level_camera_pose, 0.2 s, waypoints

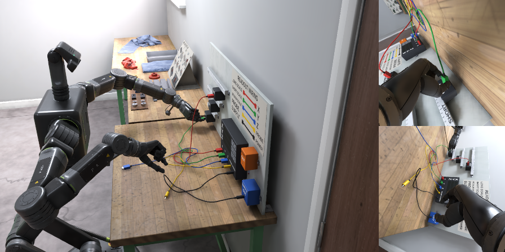R -118 715 1111, 70 71 -12, 17 0 98, 19, tips 15 23 124, 15 71 125, 7 43 74, -10 40 66, -22 39 59. L 44 847 1808, 92 36 14, -6 -20 98, 3, tips 26 -37 122, 15 -64 126, 6 -45 62, -10 -43 56, -22 -42 51. Base. Camera 908, -1 44 90, 100 3 0
R470679528570571488517500598019t500500500i500500500m500500500r500500500l500500500 L511712702592536514494480598003t500500500i500500500m500500500r500500500l500500500 B500500500

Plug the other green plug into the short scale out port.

R471679528570571488517500599020r500501499l500500499 L513711703592536516493474596000t494470485i508539480
